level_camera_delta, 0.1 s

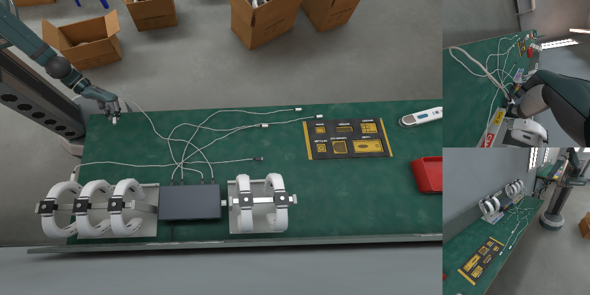R -446 788 405, 7 80 -59, 100 -6 4, 2, tips 16 34 125, 16 58 126, 7 45 66. Base. Camera 989, -3 94 33, 100 3 0

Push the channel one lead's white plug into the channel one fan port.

R497499498500500500498t500505499i501494498m500500500 B474501457
